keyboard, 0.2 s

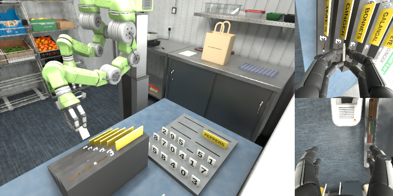R -464 516 1014, 0 100 0, 63 0 -78, 126, tips 18 -74 147, 18 74 147, -18 74 147, -18 -74 147. L -270 498 562, 41 82 -41, 69 -57 -45, 0, tips 18 8 146, 18 -8 146, -18 -5 145, -18 5 145. Base. Camera 678, 2 52 85, 100 -4 0

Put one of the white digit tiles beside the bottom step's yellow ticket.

L> a23 f36 w3 i2 e6 j4
